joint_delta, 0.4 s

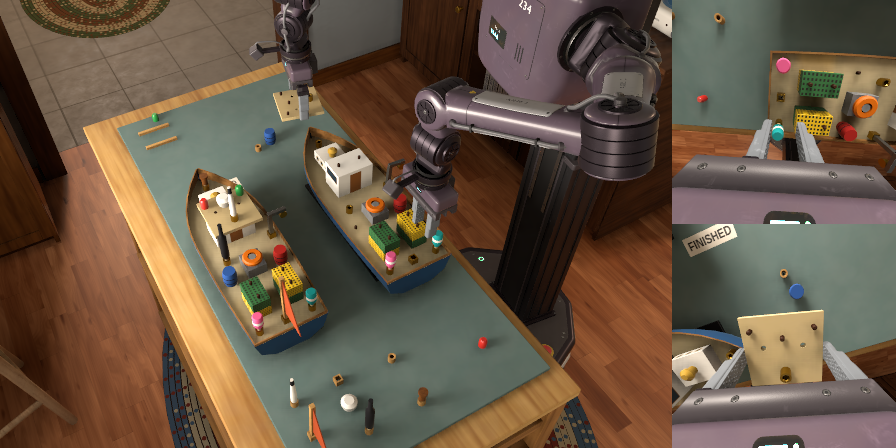R joints 105 54 -116 101 -74 5 -38, 478 -284 146, 0 0 -100, -11 -99 0, 99. L joints 115 49 -121 124 -71 7 -11, 393 194 173, 0 0 -100, 13 -99 0, 31. Torso joints 823. Base. Camera 853 929 1135, -24 -62 -75, -93 37 -1

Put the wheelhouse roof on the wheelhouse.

R528430490536509521770492 L510676413504498428325500 T502 B500500500
